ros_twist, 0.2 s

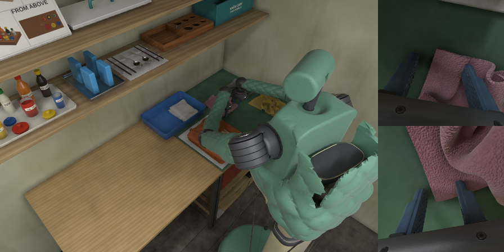R 870 -365 21, 5 2 -100, 96 28 6, 39. L 831 -205 19, 1 0 -100, 97 24 1, 58. Base. Camera -409 772 1440, 62 -34 -71, -48 -88 0

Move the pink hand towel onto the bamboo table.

right_twist: {linear: {x: 0.000, y: -0.001, z: -0.009}, angular: {x: 0.00, y: 0.00, z: 0.00}}
right_gripper: {position: 0.039}
left_twist: {linear: {x: 0.000, y: 0.000, z: 0.000}, angular: {x: 0.00, y: 0.00, z: 0.00}}
left_gripper: {position: 0.058}
cmd_vel: {linear: {x: 0.000, y: 0.000}, angular: {z: 0.00}}
